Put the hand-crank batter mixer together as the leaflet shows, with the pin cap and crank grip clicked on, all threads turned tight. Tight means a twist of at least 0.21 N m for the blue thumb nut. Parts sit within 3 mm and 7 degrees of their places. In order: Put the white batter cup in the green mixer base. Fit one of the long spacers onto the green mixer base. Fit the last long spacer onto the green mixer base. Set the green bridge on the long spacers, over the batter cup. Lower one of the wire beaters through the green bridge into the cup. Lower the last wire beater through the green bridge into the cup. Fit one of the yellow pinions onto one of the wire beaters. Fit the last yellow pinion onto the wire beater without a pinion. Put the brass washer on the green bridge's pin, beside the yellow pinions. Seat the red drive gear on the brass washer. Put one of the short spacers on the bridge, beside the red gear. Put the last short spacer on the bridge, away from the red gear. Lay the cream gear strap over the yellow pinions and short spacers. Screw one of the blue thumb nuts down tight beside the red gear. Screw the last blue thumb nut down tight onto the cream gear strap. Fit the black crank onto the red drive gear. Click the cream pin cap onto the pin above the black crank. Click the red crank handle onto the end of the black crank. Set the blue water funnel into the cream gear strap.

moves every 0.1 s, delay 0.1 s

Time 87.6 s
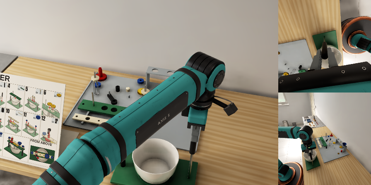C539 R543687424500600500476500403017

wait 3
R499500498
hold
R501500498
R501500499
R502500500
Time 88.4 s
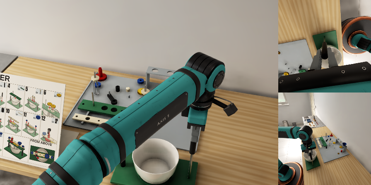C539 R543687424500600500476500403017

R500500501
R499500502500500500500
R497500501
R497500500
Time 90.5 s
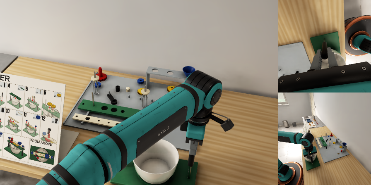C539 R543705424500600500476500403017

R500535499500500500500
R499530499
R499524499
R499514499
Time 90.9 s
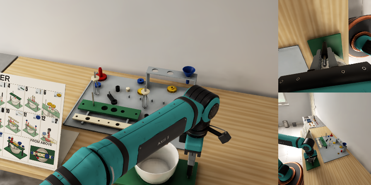C539 R543715424499600500476500403017

hold
hold
hold
R499499500500500500510
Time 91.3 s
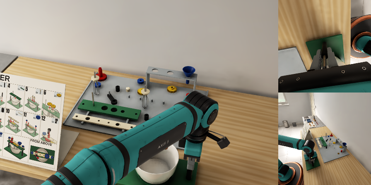C539 R543719424499600500476500403017

hold
hold
hold
hold
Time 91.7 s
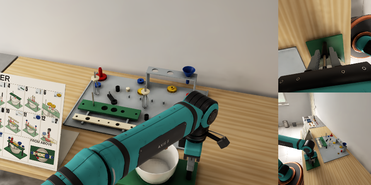C539 R543719424499600500476500403027

hold
R500491499500500500536
R500481499
R500466499
R499454500
R495443504
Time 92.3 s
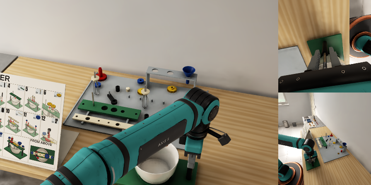C539 R544714424499600500476500403027

R489440510
R478455524
R466476537
R458498547
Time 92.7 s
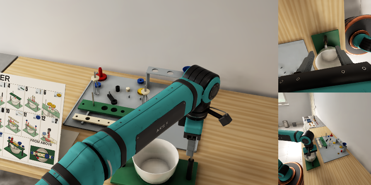C539 R541697427500600500475500403063

R454510551500501500500
R453516552
R453518552
R452519552
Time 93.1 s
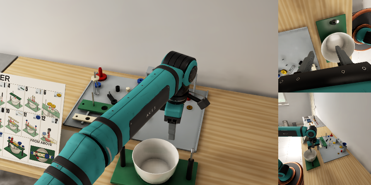C539 R526698445500600499475499403063

R452520552
R452520552501501501500
R453520552
R453519552
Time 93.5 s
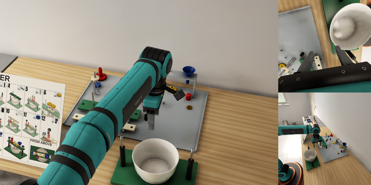C539 R513704460500600499474499403063

R453519553
R453519553
R453520553501501500500
R453520552
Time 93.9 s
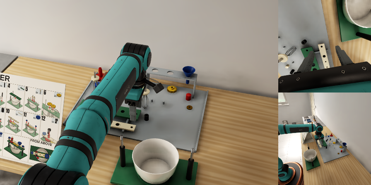C539 R498710477500600499474499404063

R453520552
R453520552
R455520551
R462526542
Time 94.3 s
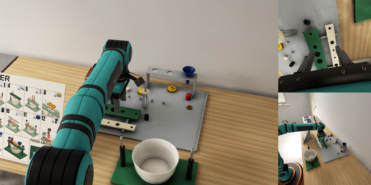C539 R482717497500600500473500404063

R472530531500501501500
R484531517
R492526507
R498517501
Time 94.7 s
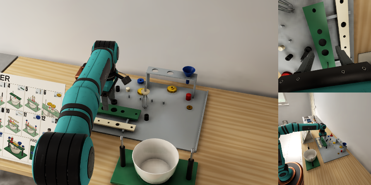C539 R473727507500600499472499404063

hold
hold
hold
hold
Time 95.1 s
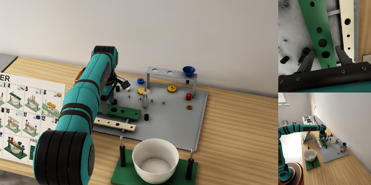C539 R473730507499600500472499404063

hold
hold
R501498499
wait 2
R501503499
R501508499
R501512498
R501512498501499499500
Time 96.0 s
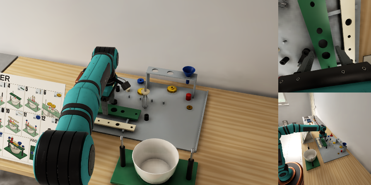C539 R473732507499600500472500404063

R500509498
R500504499
R500500499500500500500
hold
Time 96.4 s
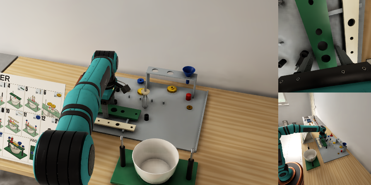C539 R473735507500600500473500404063

R501499499500500500460
R500499499500500500460
R500499499500500500460
R500499499500500500490
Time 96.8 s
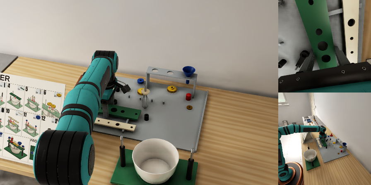C539 R473735507500600500473500404056

R500499499500500500490
R500499499500500500490
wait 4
R501491499
R501481498
R504467494
R508457486
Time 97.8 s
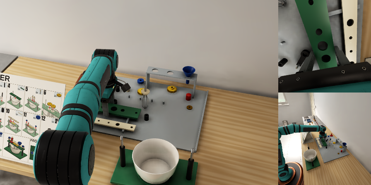C539 R473732507500600500473500404056

R517457470
R525462456
R532468445500499500500
R534471440
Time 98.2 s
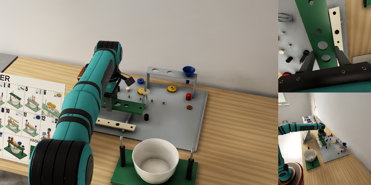C539 R480718495500600500473500404056

R535472439
R535472439
R534472439500499500500
R534472440
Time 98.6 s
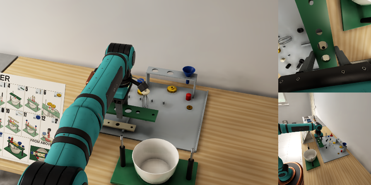C539 R491710476500600500474500403056

R534472439
R535472440
R535472439499499499500
R535472440
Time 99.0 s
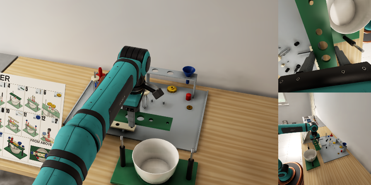C539 R500702459499600501475501403056

R535472439
R534475441
R529486448
R523500459
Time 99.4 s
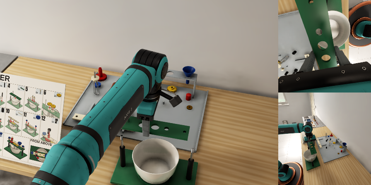C539 R512694438500600501475501403056

R514512475499499500500
R507517487
R502514495
hold
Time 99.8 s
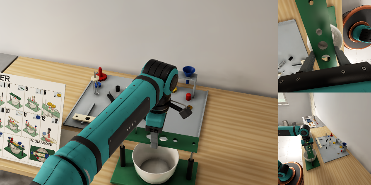C539 R516698431500600500476500403056

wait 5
R499498500
hold
hold
R499500499
R499502499
